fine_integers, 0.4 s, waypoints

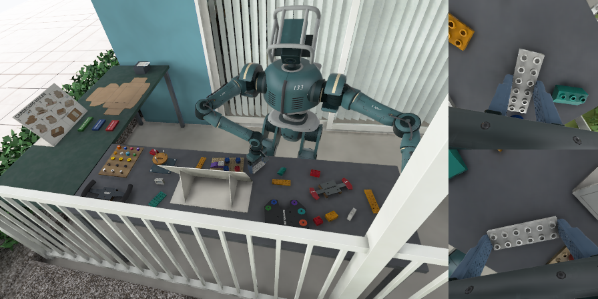R 318 -78 37, 0 0 -100, 94 -35 0, 95. L 435 572 36, 1 -1 -100, 64 77 0, 31. Base. Camera 1156 314 1129, -57 -41 -71, -46 88 -13
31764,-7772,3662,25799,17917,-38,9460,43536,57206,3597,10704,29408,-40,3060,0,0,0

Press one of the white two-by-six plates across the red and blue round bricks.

34833,-17867,7248,21319,23036,20,8501,41704,48553,7757,4173,31097,-79,0,-1,-13,0
